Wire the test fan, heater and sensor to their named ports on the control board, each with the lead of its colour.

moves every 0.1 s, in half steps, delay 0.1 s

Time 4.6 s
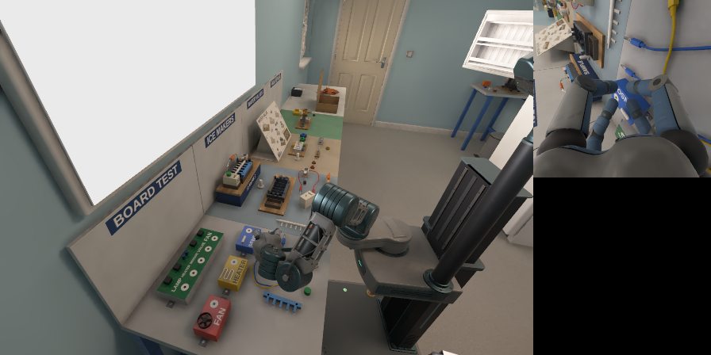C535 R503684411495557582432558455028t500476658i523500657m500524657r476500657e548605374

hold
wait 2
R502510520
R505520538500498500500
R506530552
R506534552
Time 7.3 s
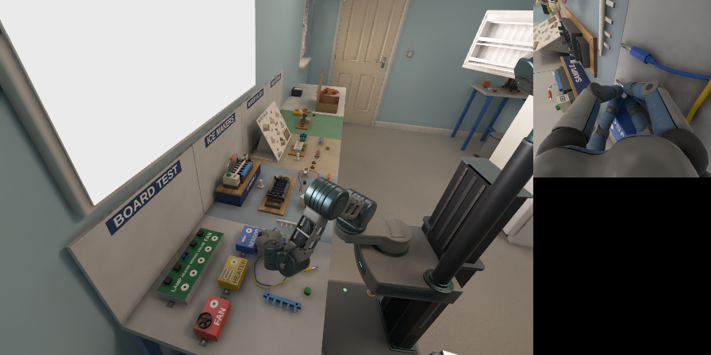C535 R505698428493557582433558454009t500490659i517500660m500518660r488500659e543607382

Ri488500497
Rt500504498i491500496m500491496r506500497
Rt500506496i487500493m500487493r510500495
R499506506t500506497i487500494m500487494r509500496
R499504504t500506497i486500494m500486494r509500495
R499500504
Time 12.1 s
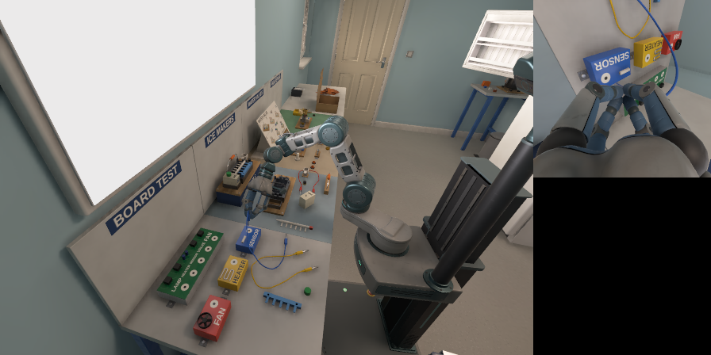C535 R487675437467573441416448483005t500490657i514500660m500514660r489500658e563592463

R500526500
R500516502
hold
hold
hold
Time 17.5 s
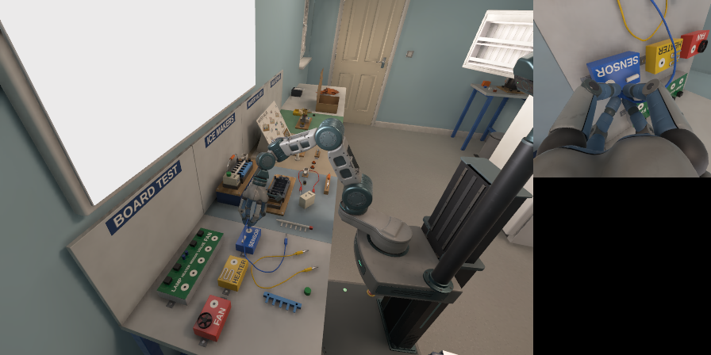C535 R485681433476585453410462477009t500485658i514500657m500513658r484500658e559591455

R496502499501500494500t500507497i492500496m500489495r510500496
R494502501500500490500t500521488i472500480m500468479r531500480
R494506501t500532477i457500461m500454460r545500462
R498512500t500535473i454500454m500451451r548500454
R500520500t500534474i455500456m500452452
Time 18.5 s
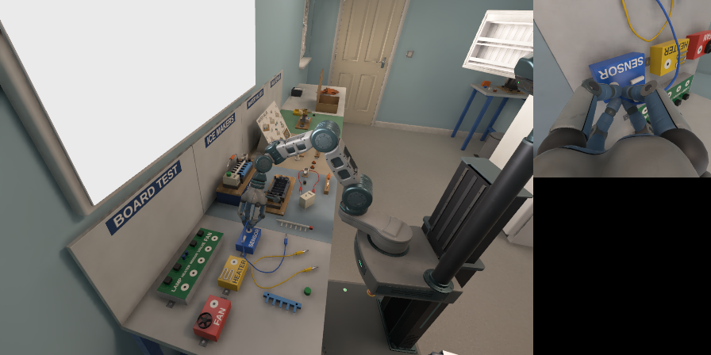C535 R485686433479586452409465477004t500487656i510500656m500510657r487500656e555594456

hold
hold
hold
hold
hold
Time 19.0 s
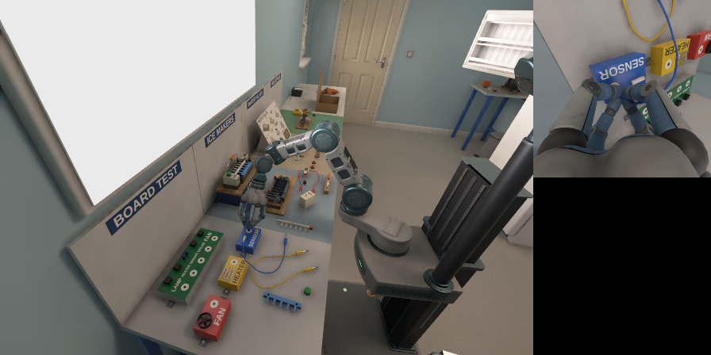C535 R485686433479586453409465477004t500487656i510500656m500510657r487500656e555594456

hold
R498518498
R498522498
R498524498
R498524498499502496500
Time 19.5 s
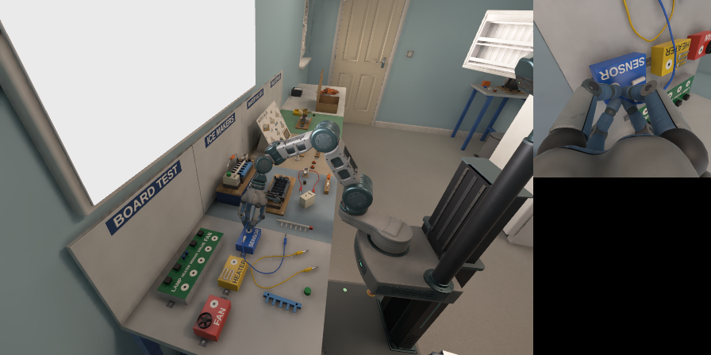C535 R485686433479585452409465476004t500487656i510500656m500510657r487500656e555594456

hold
hold
R498522498
R498520498
R498516498
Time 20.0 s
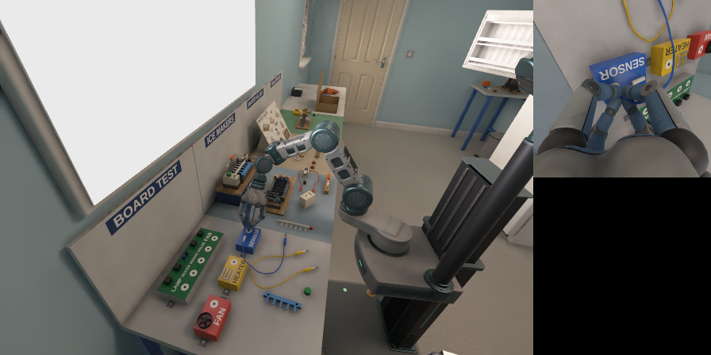C535 R485686433479585452409465477003t500487656i510500656m500510657r487500656e555594456

R498514498
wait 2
R498508498t500530478i459500462m500456459r543500461
R498504498t500515489i477500481m500475480r525500481
R498502498t500497499i503500498m500503497r500500497
R500500500t500490502i513500502m500514501r490500501
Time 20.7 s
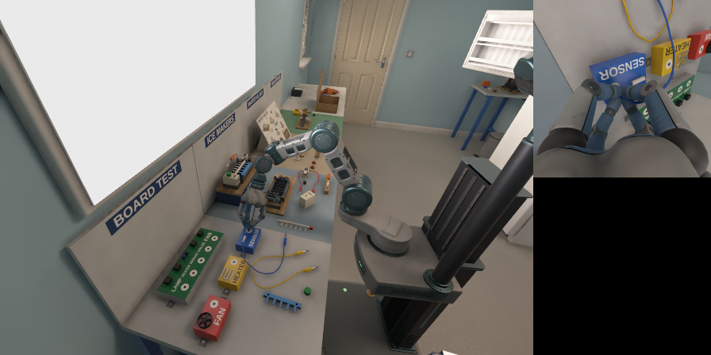C535 R485686433480586453409466477004t500486656i511500656m500510657r487500656e555594456

R504486509t500489503i514500503m500515502r488500502
R510470518t500491503i512500503m500513503r489500503
R517456523t500497501i505500501m500505501r496500501
R525452521503502495500t500501500i501500500m500501500
R537464502513508477500i499500500m500499500r501500500
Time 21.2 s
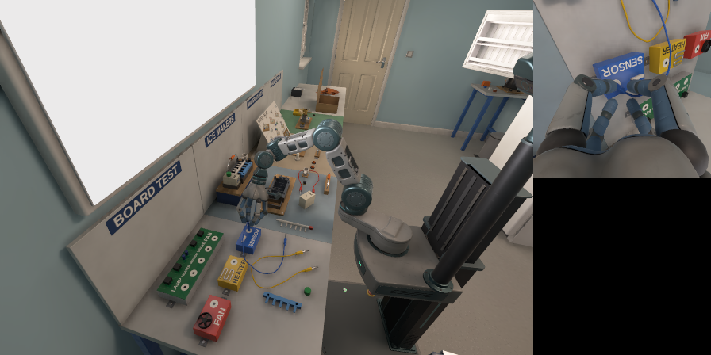C535 R487679437480586453408467478031t500475658i525500658m500525658r475500658e560591457

R545482480522514460500r501500500
R543496462526518453500
R543504455530518452500
R540510452533518454500
R538512448535520455500
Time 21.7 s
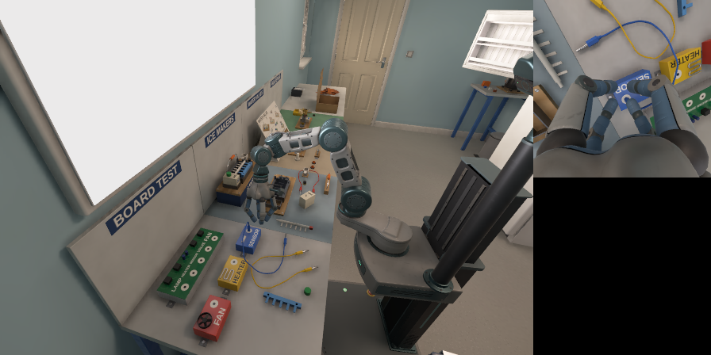C535 R498676432505595471401501487028t500477658i524500658m500524658r476500658e560588446

R537512446537520457500
R539514446538518459500
R537514446538518461500
R537514446541518462500
R538516448543518464500
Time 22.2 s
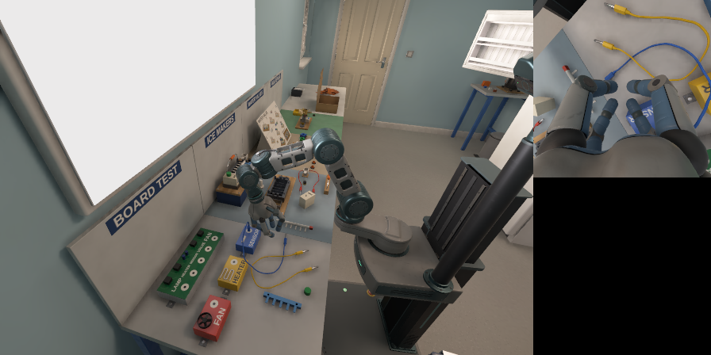C535 R510679418542591501410542514028t500477658i524500658m500524658r476500658e547593425

R540518450545516465500
R539524456545514465500
R541530462542512468500e459572456
R536534477530508479500e474548467
R526532490518504488500e483524479
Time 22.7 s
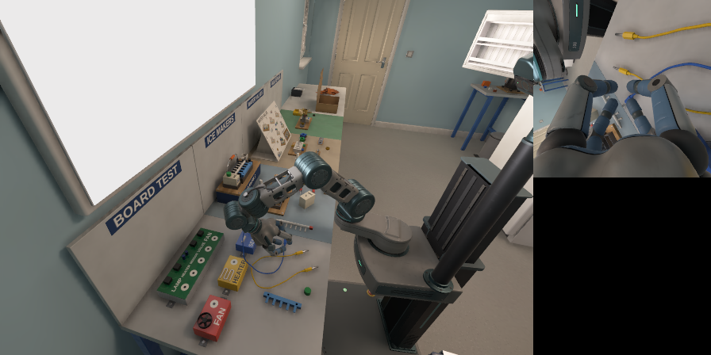C535 R522685407569568525430555545028t500477658i524500658m500524658r476500658e536608412

R515520501e492510492
hold
hold
hold
hold
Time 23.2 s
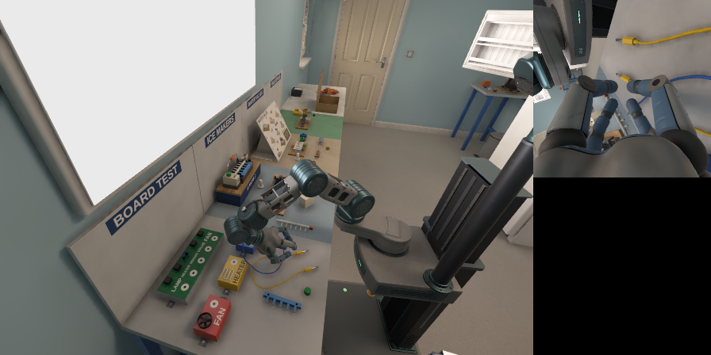C535 R524688406572564528432555549028t500477658i524500658m500524658r476500658e535609411

R520508506500502500500
R540518512
R544524513502502502500
R538526512502502502500
R529524510500502500500
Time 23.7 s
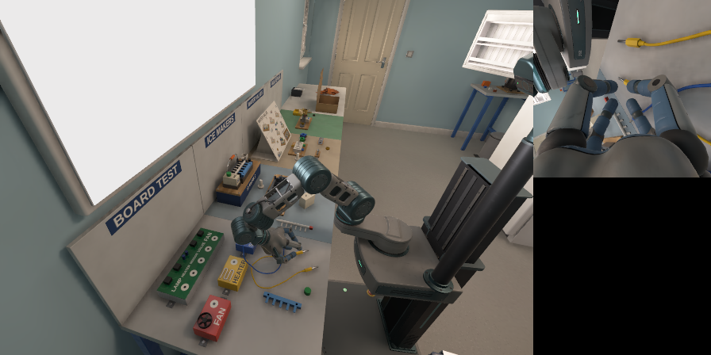C535 R532692409572564527433554551028t500477658i524500658m500524658r476500658e538604409

R520522508
R513520505
R511516504
R507508503
hold
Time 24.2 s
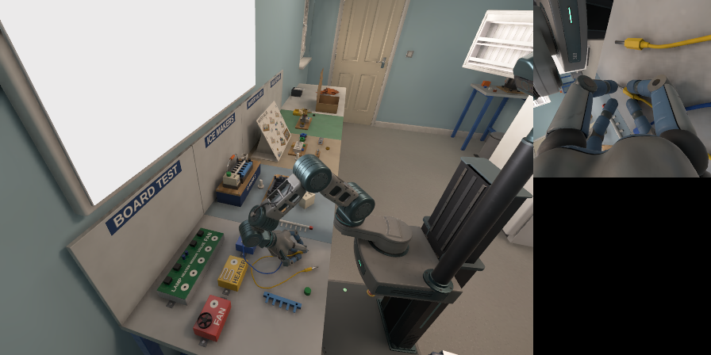C535 R536697410572564527433554551028t500477658i524500658m500524658r476500658e537604409

hold
hold
R502504500t500506500i494500500m500495500r505500500
R502506502
R502506502t500506500i495500500m500495500r505500500
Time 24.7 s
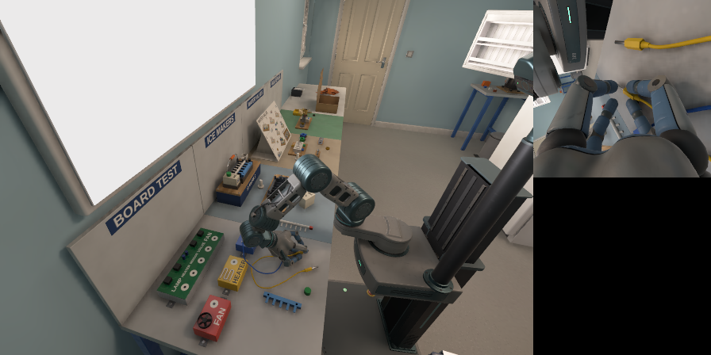C535 R537698410572564527433554551026t500478658i522500658m500523657r477500658e537604409

R502506502t500506500i494500500m500495500r506500500
Rt500506500i494500500m500495500r505500500
Rt500506500i494500500m500495500r506500500
Rt500506500i493500499m500494500r506500500
Rt500506500i491500499m500493499r506500500
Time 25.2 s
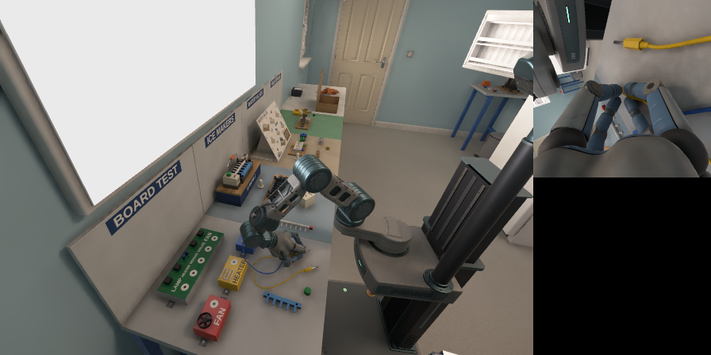C535 R537698411572564527433554551010t500489658i517500659m500518659r486500658e537604409

Rt500505499i491500498m500492498r506500499
R502506502i489500498m500491498r507500499
Ri489500497m500490498
Rm500489498
R504506501i491500496m500490497r505500498
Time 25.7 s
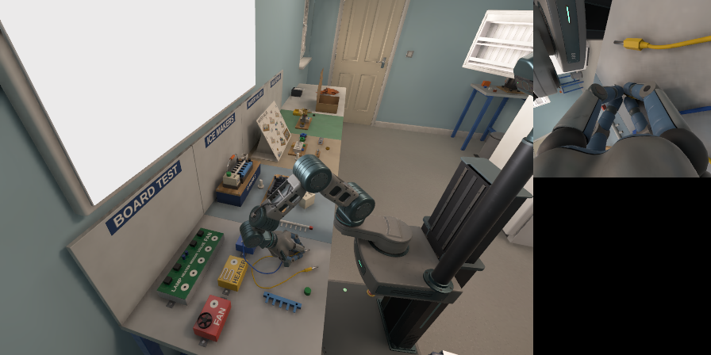C535 R536698410572564527433554551007t500491659i516500662m500517661r488500660e537604409

R504504501t500507497i485500493m500488494r510500495
R504502501t500506497i485500493r509500495
R502500502
R502496502
R500492502t500505497
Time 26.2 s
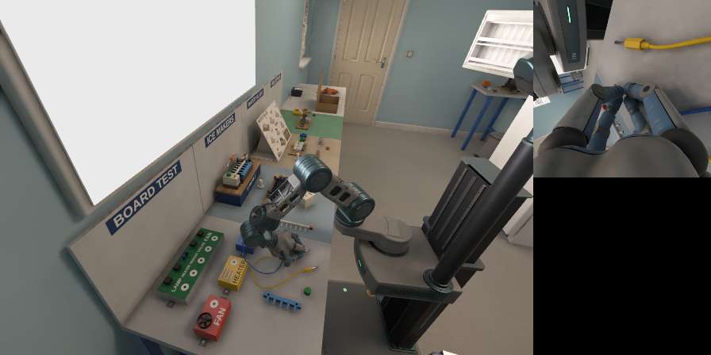C535 R537697411572564527433554551004t500492659i513500660m500514660r489500659e538604410

R500488500r508500496
R500480500
R500470500t500504497
R500466500r507500495
R500478500
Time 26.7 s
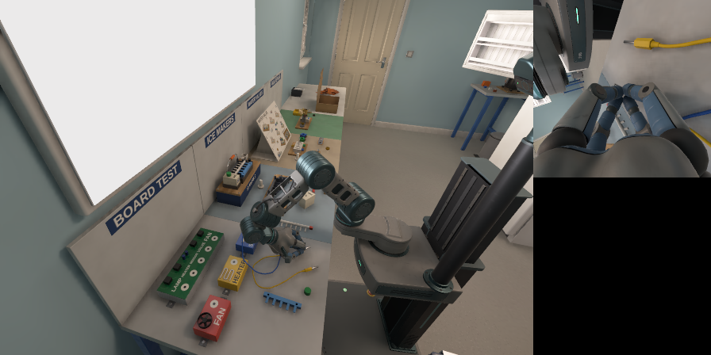C535 R537692411572564527433554551004t500491658i513500660m500515660r489500659e539601410

Rr507500496
Rt500504498r506500497
hold
R500496500500502502500t500503498
R498474498499502513500
R493452497498502525500r506500497
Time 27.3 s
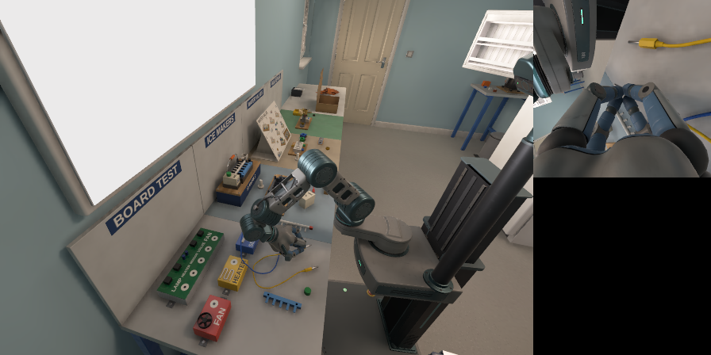C535 R537690411571565526433553551004t500491658i513500660m500515660r489500658e543598412

R489442496495502534500
R480442494496502536500t500503498r505500497
R472448492496504536500
R467452489494504536500
R460456488494504536500t500502498
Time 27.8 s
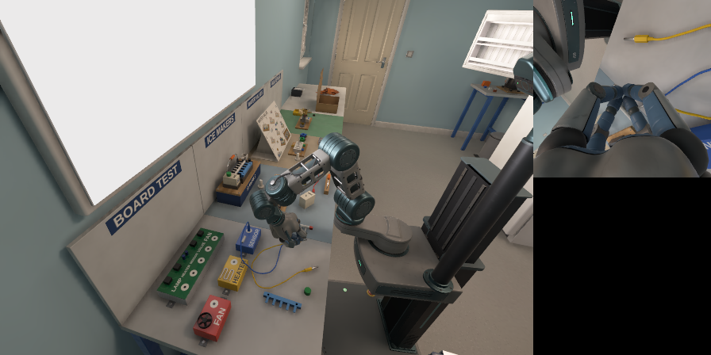C535 R531676409547585521420531552005t500491657i513500660m500515660r488500658e561586418

R458460487494504536500r505500497
R454466486494504538500
R453472484494504538500
R451476484494504536500r504500498
R449480483492504537500
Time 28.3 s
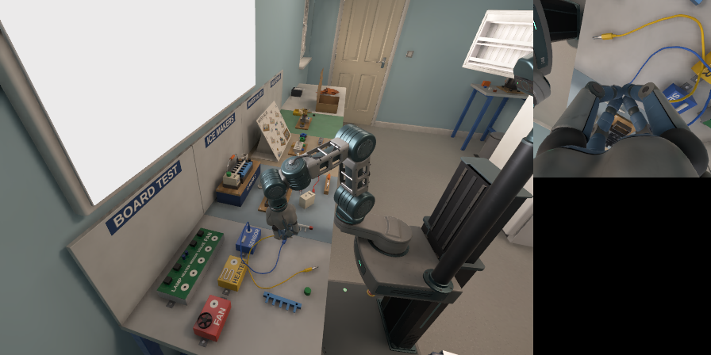C535 R518666405516598515416505554005t500490657i513500660m500515660r488500657e572582422

R447484483492504539500
R447486483492504539500
R445490484492504537500
R445496484490504537500
R445500484490504537500
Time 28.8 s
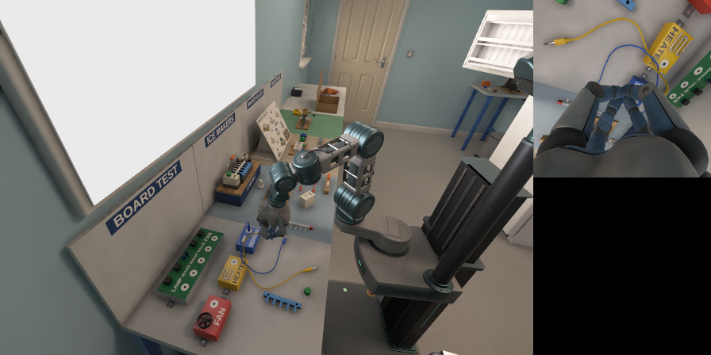C535 R502663400482598508420481558005t500490657i513500660m500515660r488500657e577581425

R447502483490504537500
R447510483490504537500
R447516485488504538500
R449524485488502538500
R454534486488502538500
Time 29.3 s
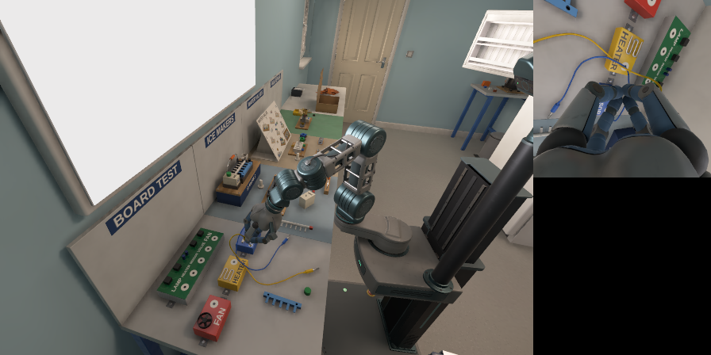C535 R488664396453588501431463563005t500490657i513500660m500515660r488500657e578581426

R465544490488504538500
R476548493489502533500
R487546495493500522500
R493540497497500513500
R498534498
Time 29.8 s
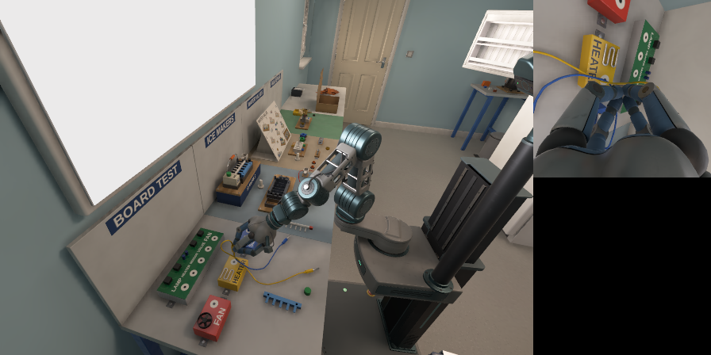C535 R478675393429570494446451568005t500490657i513500660m500515660r488500657e572583421

R500526500
R500516502
hold
hold
hold
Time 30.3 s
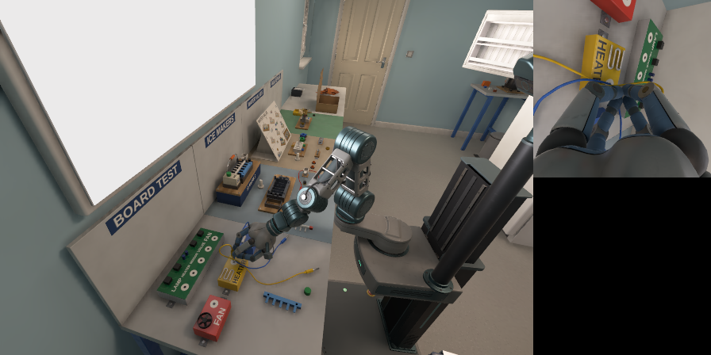C535 R478680393428569494447450568005t500490657i513500660m500515660r488500657e569584419

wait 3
Rt500482500r505500498
Rt500482499r506500498
Rt500480500r507500498
Rt500475501
Rt500474501r504500499
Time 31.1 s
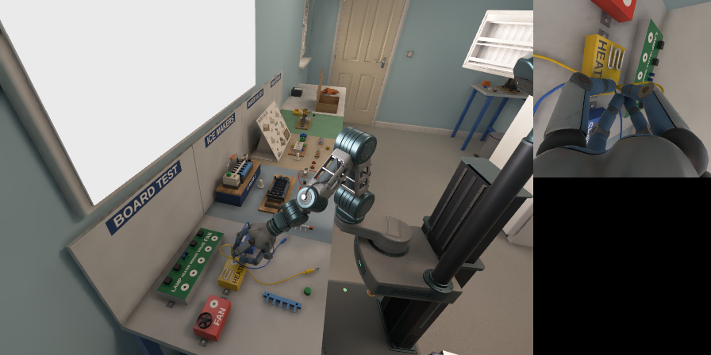C535 R478680393428569494447450568025t500470656i512500660m500515660r493500656e569584419

Ri489500495
Rt500492500m500490495r503500499
Rt500497500r502500499
Rt500498500r501500499
Rt500498500r500500499
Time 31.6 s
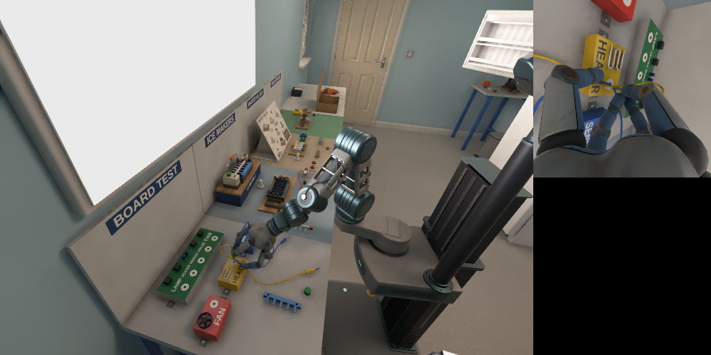C535 R478680393428569494447450568049t500446657i512500660m500515660r494500656e569584419

Rt500498500
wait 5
Rt500523500
Rt500512506
Rt500512506
Rt500516502
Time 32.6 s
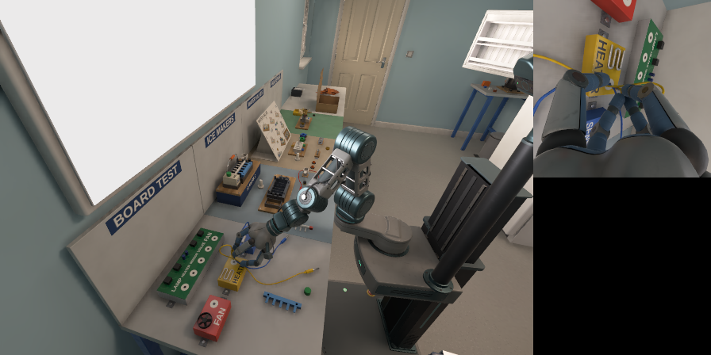C535 R478680393428569494447450568037t500459661i512500660m500515660r494500656e569584419

Rt500523498
Rt500526495
Rt500518496
hold
hold
